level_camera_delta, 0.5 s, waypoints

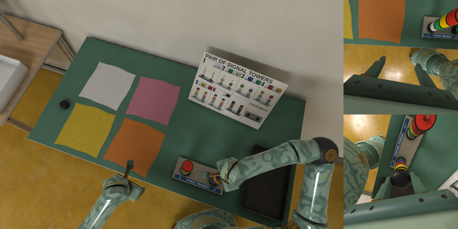R 203 959 85, 1 100 1, -26 -1 97, 49. L -158 945 55, 9 98 15, 87 -1 -48, 79. Base. Camera 2005, 0 94 35, 100 0 0

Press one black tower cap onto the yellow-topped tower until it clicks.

R506518502500500501481 L500500500 B500500500
